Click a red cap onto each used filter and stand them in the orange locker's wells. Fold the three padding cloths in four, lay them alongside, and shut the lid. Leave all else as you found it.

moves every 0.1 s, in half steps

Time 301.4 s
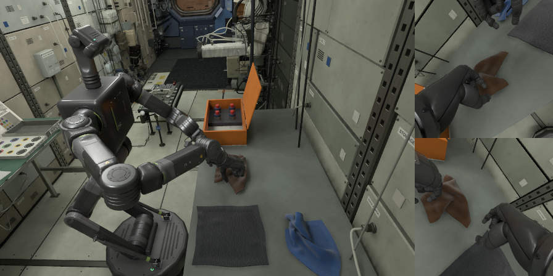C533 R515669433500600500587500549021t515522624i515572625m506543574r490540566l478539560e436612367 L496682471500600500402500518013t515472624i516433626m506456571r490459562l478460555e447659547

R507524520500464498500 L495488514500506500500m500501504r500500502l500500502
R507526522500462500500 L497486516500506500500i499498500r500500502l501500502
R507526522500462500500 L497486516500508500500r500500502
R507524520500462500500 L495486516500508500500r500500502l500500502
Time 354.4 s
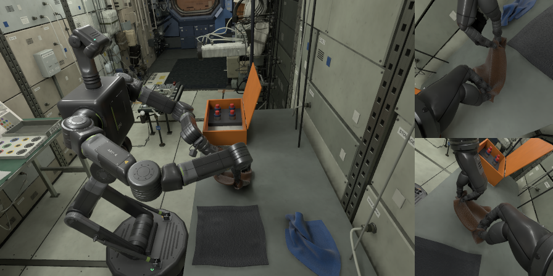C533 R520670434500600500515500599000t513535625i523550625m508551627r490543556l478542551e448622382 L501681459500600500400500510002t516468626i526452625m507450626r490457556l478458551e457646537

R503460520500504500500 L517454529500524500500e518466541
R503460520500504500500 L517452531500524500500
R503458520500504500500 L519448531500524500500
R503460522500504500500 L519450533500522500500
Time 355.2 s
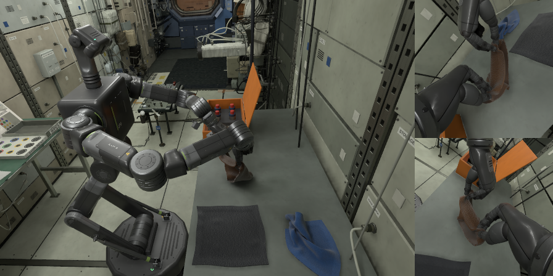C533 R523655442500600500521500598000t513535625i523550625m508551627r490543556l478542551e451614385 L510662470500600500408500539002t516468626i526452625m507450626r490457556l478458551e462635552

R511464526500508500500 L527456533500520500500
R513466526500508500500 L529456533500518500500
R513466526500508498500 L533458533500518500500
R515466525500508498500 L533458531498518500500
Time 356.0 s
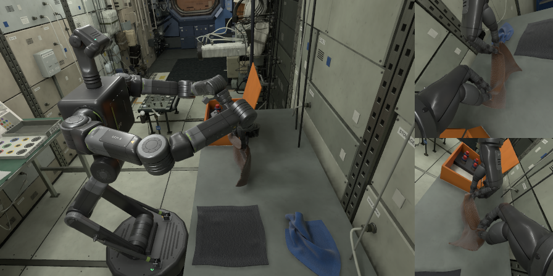C533 R529641452500600500532500595000t512535625i522550625m508551627r490543556l478542551e456607393 L523644482500600500421500561002t517468626i526452625m507450626r490457556l478458551e464624559

R521466519500508500500 L537460529500518500500
R523468517498508500500 L539460526500516500500
R525468515498508500500 L541460520500512500500
R527470513500508498500 L543462518500510500500
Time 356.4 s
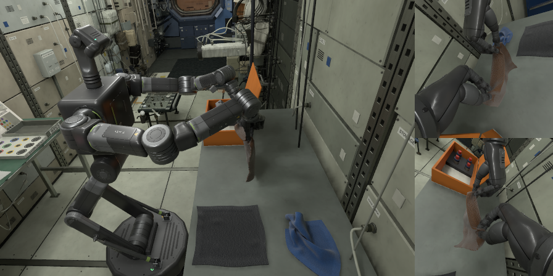C533 R535634455500600500537500593000t512535625i522550625m508551627r490543556l478542551e459602400 L532636487500600500427500569002t517468626i526452625m507450626r490457556l478458551e465618558

R528470511500508498500 L547464514500510500500
R528472511500508500500 L547466512500510500500
R526472511500506500500 L544468510500510498500
R522476509500506498500 L538472510500508498500
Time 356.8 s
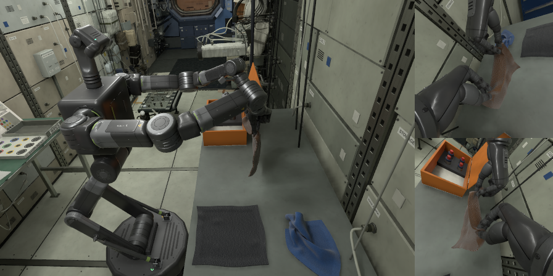C533 R541629457500600500541500591000t512535625i522550625m508551627r490543556l478542551e462598409 L541630489499600500432500573002t517468626i526452625m507451626r490457556l478458551e467611552

R516480507 L530476509500506498500
R512486504498504500500 L520484505
R504492502 L508492504
L502498502500502500500
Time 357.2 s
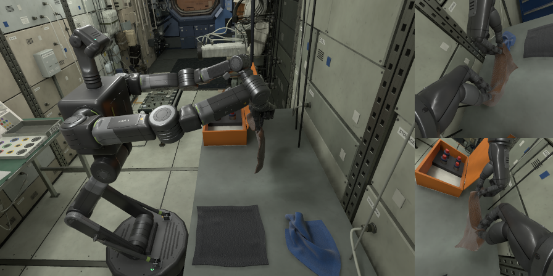C533 R543626458500600500543500590000t512535625i522550625m508551627r490543556l478542551e463594416 L545627490500600500434500575002t517468626i526452625m507451626r490457556l478458551e468606547

R496500500500500498500
L496500500
R496502498
hold
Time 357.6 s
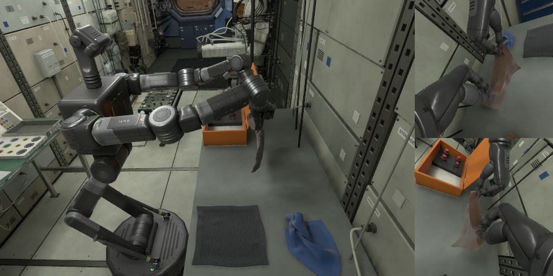C533 R543626458500600500543500590000t512535625i522550625m508551627r490543556l478542551e463594415 L545627490499600500434500575002t517468626i526452625m507451626r490457556l478458551e468606547

hold
hold
hold
hold
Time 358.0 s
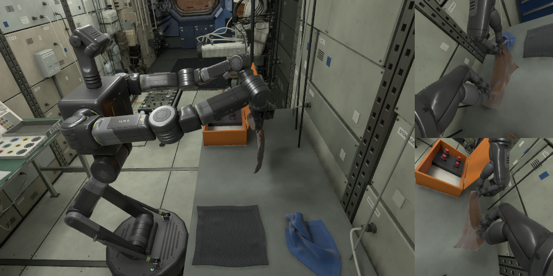C533 R543626458501600500543500590000t512535625i522550625m508551627r490543556l478542551e463595415 L545627490499600500434500575002t517468626i526452625m507451626r490457556l478458551e468606547

hold
hold
hold
hold
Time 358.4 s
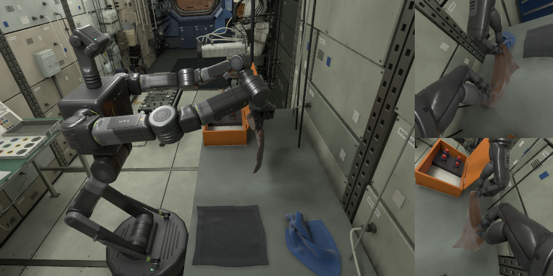C533 R543626458501600500543500590000t512535625i522550625m508551627r490543556l478542551e463595415 L545627490499600500434500575002t517468626i526452625m507451626r490457556l478458551e468606547

hold
R492502500 L496500500
hold
R494502498
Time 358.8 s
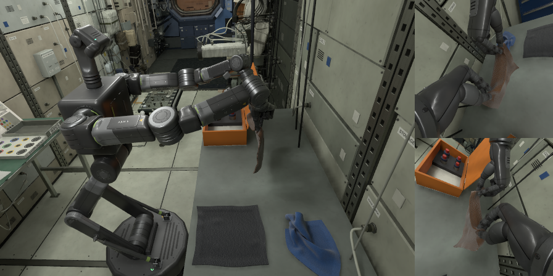C533 R543626458501600500543500590000t512535625i522550625m508551627r490543556l478542551e462595414 L545627490499600500434500575002t517468626i526452625m507451626r490457556l478458551e468606547

hold
hold
hold
hold
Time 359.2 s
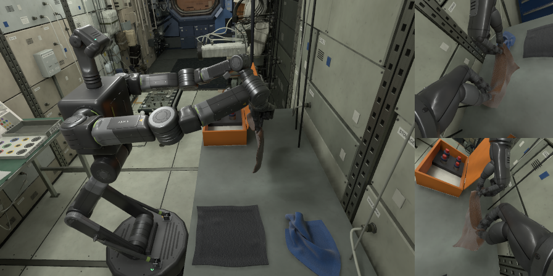C533 R543626458501600500543500590000t512535625i522550625m508551627r490543556l478542551e462595414 L545627490499600500434500575002t517468626i526452625m507451626r490457556l478458551e468606547

hold
hold
hold
hold
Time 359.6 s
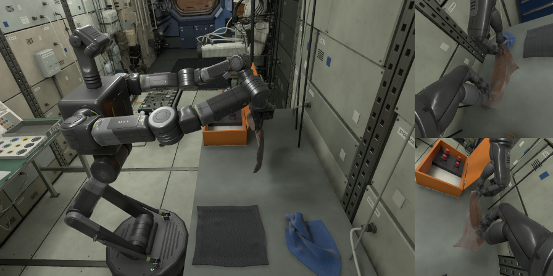C533 R543626458501600500543500590000t512535625i522550625m508551627r490543556l478542551e462595414 L545627490499600500434500575002t517468626i526452625m507451626r490457556l478458551e468606547

hold
hold
R496510500 L496508500
R496518500 L496518500
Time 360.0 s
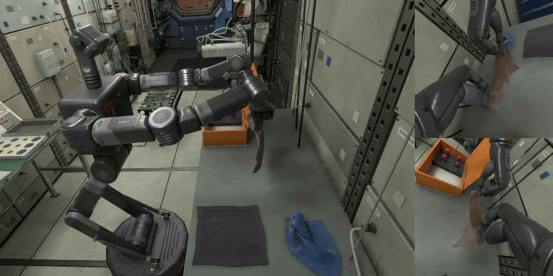C533 R543627458501600500543500590000t512535625i522550625m508551627r490543556l478542551e462595414 L545627490499600500434500575002t517468626i526452625m507451626r490457556l478458551e468606547

R496532500500500502500 L498532500
R496538500 L498540500500500498500
R494548500e500520488 L494548500e498522510
R490552500e497522480 L490550500e499524514
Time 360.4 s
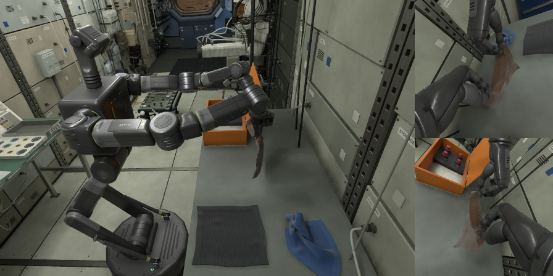C533 R543635458500600500543500590000t512535625i522550625m508551627r490543556l478542551e463599413 L545635490500600500434500575002t517468626i526452625m507451626r490457556l478458551e468611549

R484552499 L484550501
R476550501 L476548501
R470544501 L468544501
R462542502 L462540504
